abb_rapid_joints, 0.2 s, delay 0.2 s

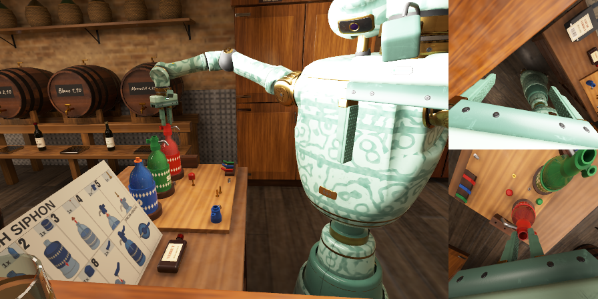R joints -12 113 -6 65 -87 94 -154, 365 -678 280, 0 0 -100, 98 17 0, 20. L joints 134 48 -109 94 157 -122 85, 464 281 409, 0 0 -100, 0 -100 0, 110. Torso joints 367. Base. Camera 775 401 531, -52 -79 -33, -83 56 -4
T_ROB_R: MoveAbsJ [-12.0,112.9,-6.1,64.9,-87.2,93.9,-154.1], vmax, fine, tool0;
T_ROB_R: g_MoveTo 20.4;
T_ROB_L: MoveAbsJ [134.2,48.3,-109.5,94.1,157.4,-122.0,85.3], vmax, fine, tool0;
T_ROB_L: g_MoveTo 110.0;
Set_torso [367.4];
Set_base [0.0,0.0,0.0];

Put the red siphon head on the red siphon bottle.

T_ROB_R: MoveAbsJ [-12.9,112.7,-5.6,64.7,-87.1,93.4,-153.9], vmax, fine, tool0;
T_ROB_R: g_MoveTo 0.3;
T_ROB_L: MoveAbsJ [134.3,48.3,-109.5,94.1,157.4,-122.0,85.4], vmax, fine, tool0;
